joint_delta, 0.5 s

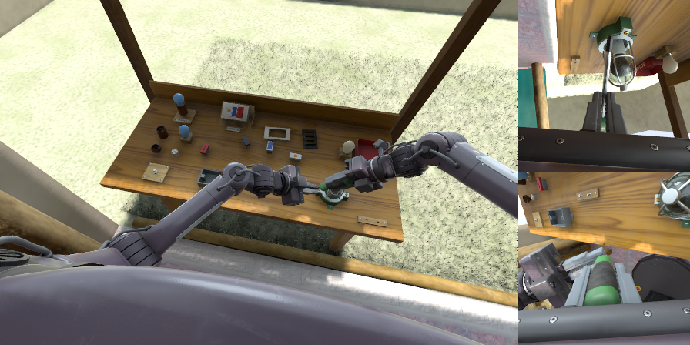R joints 60 46 -81 77 -53 20 -63, 519 -134 216, 0 66 -75, 0 -75 -66, 29. L joints 16 12 -35 76 -40 -19 -4, 515 -83 170, 34 -74 -58, 94 25 22, 5. Torso joints 926. Base. Head 11 57. Camera 125 12 843, 52 11 -84, 20 -98 0

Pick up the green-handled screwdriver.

R500500500500499500500471 L500500500500500499501526
